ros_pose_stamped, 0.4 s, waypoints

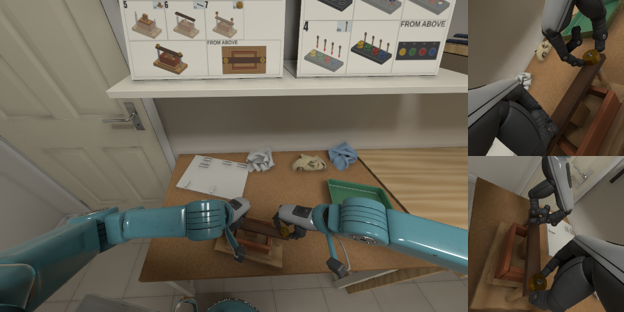R 358 -100 144, 0 0 -100, 52 85 1, 15, tips 15 25 125, 15 66 125, 7 44 73. L 359 39 136, 0 -1 -100, -92 40 -1, 0, tips 21 -44 80, 19 -37 119, 6 -44 75. Base. Head 11 43. Camera 143 15 626, 72 13 -68, 18 -98 0
right_pose: {position: {x: 0.3582, y: -0.1002, z: 0.1438}, orientation: {x: 0.272, y: 0.962, z: 0.002, w: 0.002}}
right_gripper: {position: 0.0154}
right_thumb: {thumb_x: 0.0148, thumb_y: 0.0245, thumb_z: 0.1246}
right_index: {index_x: 0.0152, index_y: 0.0658, index_z: 0.1247}
right_middle: {middle_x: 0.0067, middle_y: 0.0440, middle_z: 0.0725}
left_pose: {position: {x: 0.3589, y: 0.0387, z: 0.1362}, orientation: {x: 0.548, y: -0.837, z: 0.006, w: 0.002}}
left_gripper: {position: 0.0000}
left_thumb: {thumb_x: 0.0212, thumb_y: -0.0438, thumb_z: 0.0804}
left_index: {index_x: 0.0194, index_y: -0.0369, index_z: 0.1188}
left_middle: {middle_x: 0.0062, middle_y: -0.0440, middle_z: 0.0748}
base: {forward: 0.0000, left: 0.0000, turn_left: 0.000}
head: {pan: 0.184, tilt: 0.753}

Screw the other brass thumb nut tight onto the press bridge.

right_pose: {position: {x: 0.3579, y: -0.0996, z: 0.1439}, orientation: {x: 0.273, y: 0.962, z: 0.002, w: 0.001}}
right_gripper: {position: 0.0129}
right_thumb: {thumb_x: -0.0010, thumb_y: 0.0282, thumb_z: 0.1246}
right_index: {index_x: 0.0310, index_y: 0.0641, index_z: 0.1247}
right_middle: {middle_x: 0.0067, middle_y: 0.0440, middle_z: 0.0722}
left_pose: {position: {x: 0.3549, y: 0.0411, z: 0.1244}, orientation: {x: 0.547, y: -0.837, z: -0.003, w: 0.002}}
left_thumb: {thumb_x: 0.0215, thumb_y: -0.0441, thumb_z: 0.0802}
left_index: {index_x: 0.0173, index_y: -0.0422, index_z: 0.1217}
left_middle: {middle_x: 0.0062, middle_y: -0.0440, middle_z: 0.0747}
base: {forward: -0.0001, left: 0.0001, turn_left: 0.000}
